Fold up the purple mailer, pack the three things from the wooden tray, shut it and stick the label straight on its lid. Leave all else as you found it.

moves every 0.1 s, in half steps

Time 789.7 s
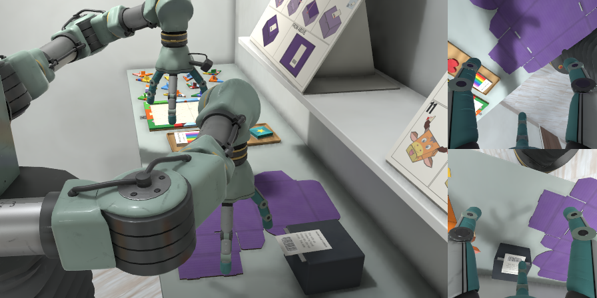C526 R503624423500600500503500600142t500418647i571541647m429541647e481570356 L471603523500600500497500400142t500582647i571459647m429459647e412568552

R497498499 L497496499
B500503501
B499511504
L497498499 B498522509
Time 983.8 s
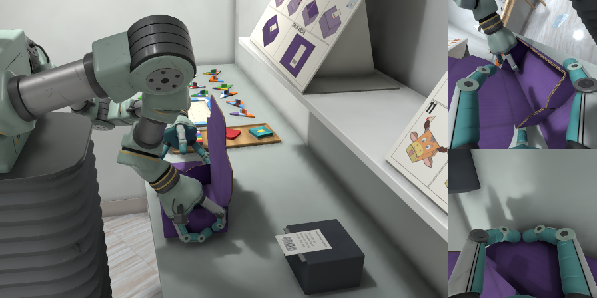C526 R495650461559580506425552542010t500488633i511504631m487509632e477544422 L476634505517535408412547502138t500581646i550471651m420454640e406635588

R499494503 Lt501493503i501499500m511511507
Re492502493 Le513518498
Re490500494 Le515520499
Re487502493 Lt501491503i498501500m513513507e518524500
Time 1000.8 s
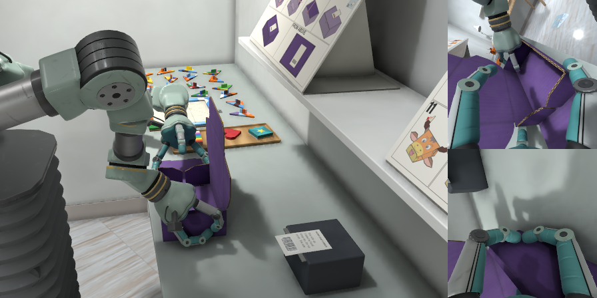C526 R496650461570571509434561544009t500489632i509503630m487510633e459549419 L475634505517535408412548502137t500581646i550471651m421454640e400617584

Lt502491503i501499500
Lt502491503
Ri499501500 Lt502491503
Lt502491503
Lt502490503i498501499m508512505
R500510500 Lt502490503
R500512500 Lt502490503i499501500
R500514500 Lt502491503i501499500m507511505
R500516500 Lt502493503i504498500m505509504
Rt500501500i499502501m502497499 Lt502494503i505497500m504508504
Lt502494503
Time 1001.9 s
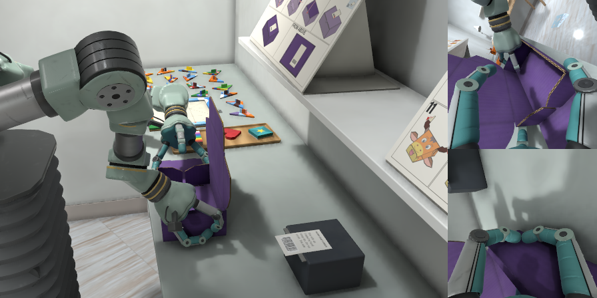C526 R496650462570571509433560544009t500489632i509502630m486509633e459550418 L475634505517535408412548502139t500582646i551471651m420454640e400617584

Lt502491503i501499500m506509504
Ri500503501 Lt502486504i494504500m512512506
Lt502483504i489506500m516515507
Lt502484504i489506500
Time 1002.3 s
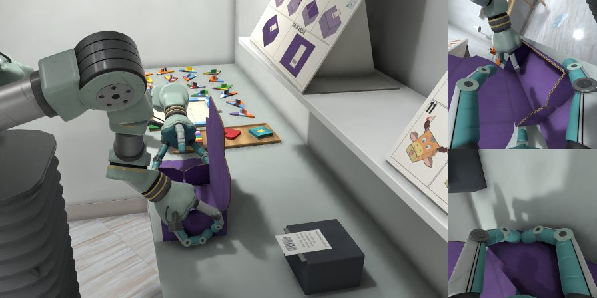C526 R496651462569571509433560543008t500489632i509502630m486508632e459550418 L475634505517535408412548502134t500580647i547473651m422455640e400617584

Lt502487504i495503500
Lt502490503i502499500m510513506
Lt502494502i510494500m504509504
R500516500 Lt502496502i513493499m501507503
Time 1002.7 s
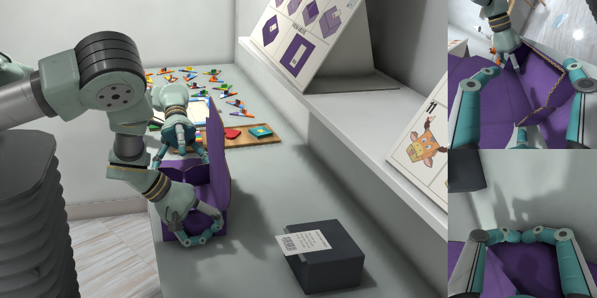C526 R496651462569571509433560544008t500489632i509502630m486508632e459550418 L475634505517535408412547502134t500581646i546474651m422454640e400617584

R500518500500502491500 Lt501496502i512493499m501505502
Lt501495502
Lt501491503i500500499m506507504
Lt501487504i492505501m511510506
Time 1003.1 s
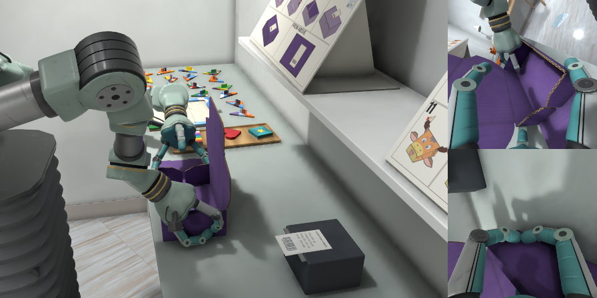C526 R495651462569572509433560544008t500489632i509502630m486508632e459550418 L475634505517535408412548502142t500582646i556468650m420454640e400617584

Lt501485504i487507501m515513507
Lt501486504
Lt501488504i495503501m513512507
Lt501490503i500501500m511511506
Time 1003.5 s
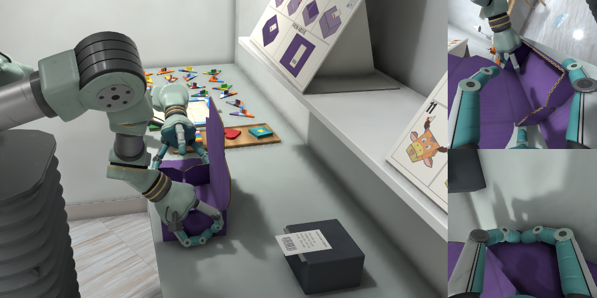C526 R495651462569572509432559544008t500489632i509502630m486508632e459550418 L475634505517535408412547502132t500580647i545474651m422454640e400617584

Lt501491503i503498500m509510506
Lt501492503i505497500m507510505
R502510499e505520511 Lt501493502i506496499m506509504
R502504499500502491500e506520504 Lt501493502i506497499m505509504
R500498500499502494500e506516495 Lt502493502i503498499
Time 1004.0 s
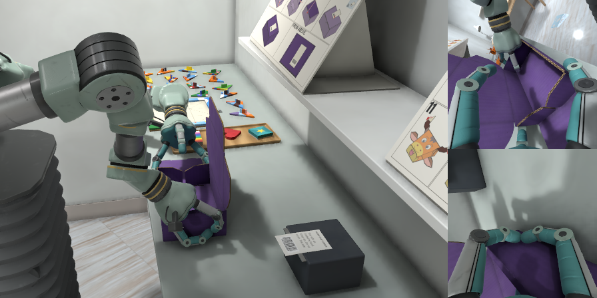C526 R495651462569572509433560544008t500489632i509502630m486508632e459550417 L475634505517535408412547502138t500581646i551471651m421454640e400617584

R500492500e506512490 Lt502493503
R500490500498500496500e505510488 Lt502493503
R500488500499500498500e504508487 Lt502493503i501500500
Re503506489 Lt502490503i499501500m507509504
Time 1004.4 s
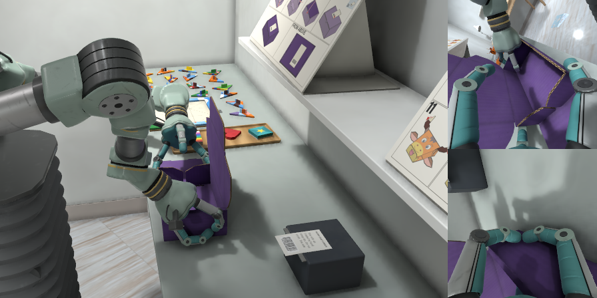C526 R496650462569572508433560543009t500489632i510503631m486509633e460551415 L476634505517535408412547502140t500582646i552470650m421454640e400617584

Ri499501499 Lt502489503i497502500m509510505
R497494499 Lt502487504i494503501m511512507
Lt502490503m511511506
Lt502491503i498501500m510511506
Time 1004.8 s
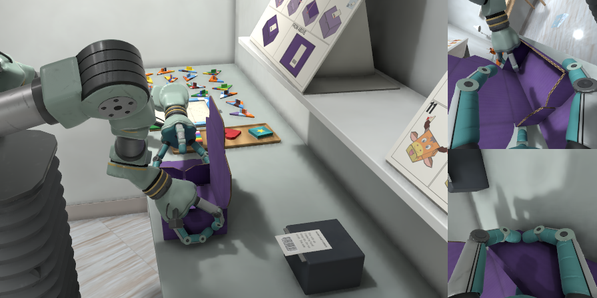C526 R496649462569572508433560543009t500489632i510503630m486509633e460551414 L476634505517535408412547502135t500580647i548472651m421454640e399617584

Lt502492503i502499500m509510505
Lt502493503i504498500m507510505
R500498500 L502498499t502493503i504498500m506509505 B499500500
R504498503 L504498500t502493502m505509504 B497499500
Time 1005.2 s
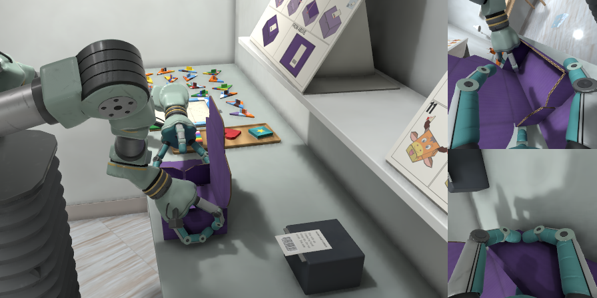C526 R496649462569572508433560543009t500489632i510503630m486509633e460551414 L476634505517535408412547502139t500582646i550471651m421454640e399617584

R507498505 L508496503t502489503i499500500m508511505 B495498500
R511496508 L512496505t502488504i497501500m509511506 B493497500
R516496510 L515496508t502490503 B492496500
R520496512 L521498510t502491503i499501500 B490495500
